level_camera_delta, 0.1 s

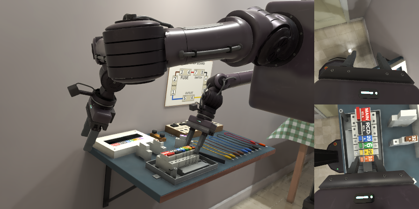R 182 387 1011, -30 91 -27, -68 0 73, 43. L -173 300 756, -31 94 13, -35 -24 91, 63. Base. Camera 458, 3 22 97, 99 -12 0

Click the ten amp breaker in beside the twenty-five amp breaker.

R501514500501500499487 L498501501500500500500 B500500500
